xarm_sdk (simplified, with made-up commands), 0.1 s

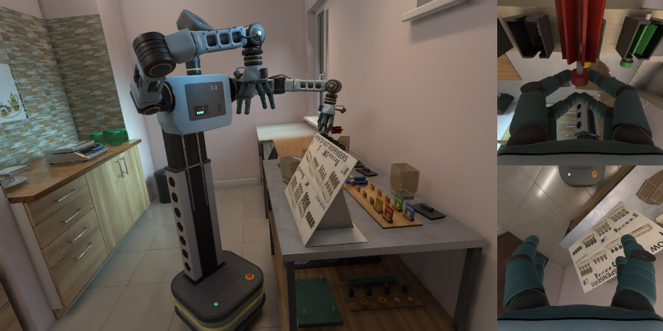R 411 -18 410, 0 0 -100, 0 100 0, 112, tips 19 -66 131, 19 66 131, -19 66 131, -19 -66 131. L 350 554 223, -17 -17 -97, 70 -71 0, 17, tips 19 16 130, 19 -17 130, -19 -5 127, -19 5 127. Base. Camera 1021 -686 494, -68 67 -30, 72 69 -9
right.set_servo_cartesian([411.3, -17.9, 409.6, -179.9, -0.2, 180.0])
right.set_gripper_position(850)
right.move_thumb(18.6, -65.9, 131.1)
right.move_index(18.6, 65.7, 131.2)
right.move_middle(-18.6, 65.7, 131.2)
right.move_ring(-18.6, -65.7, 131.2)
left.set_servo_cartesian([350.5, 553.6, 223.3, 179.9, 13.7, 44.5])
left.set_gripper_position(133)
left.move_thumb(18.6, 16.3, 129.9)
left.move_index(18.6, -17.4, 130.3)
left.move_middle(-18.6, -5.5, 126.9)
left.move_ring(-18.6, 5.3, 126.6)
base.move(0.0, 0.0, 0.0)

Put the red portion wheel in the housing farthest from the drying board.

right.set_servo_cartesian([411.2, -17.8, 409.6, -179.8, -0.1, 180.0])
left.set_servo_cartesian([295.0, 596.5, 212.3, 180.1, 13.5, 44.6])
left.set_gripper_position(19)
left.move_thumb(18.6, -0.2, 122.9)
left.move_index(18.6, 10.2, 116.7)
left.move_middle(-18.6, 9.2, 118.7)
left.move_ring(-18.6, -9.2, 118.1)
base.move(0.1, -0.1, 0.0)
